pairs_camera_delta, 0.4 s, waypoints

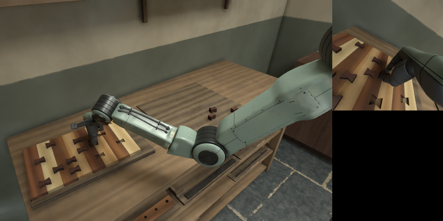R -301 114 872, -15 81 56, -49 -56 67, 1, tips 20 41 149, 22 69 151, 8 52 81, -13 49 72. Base. Camera 649, 0 -83 -56

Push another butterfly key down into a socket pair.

position x=+0 y=+5 z=+3 grip=-1 thumb thumb_x=+1 thumb_y=+5 thumb_z=-2 index index_x=+1 index_y=-5 index_z=-2 middle middle_x=+0 middle_y=+0 middle_z=+0 ring ring_x=+0 ring_y=+0 ring_z=+0 | base forward=+0 left=+0 turn_left=+0.0
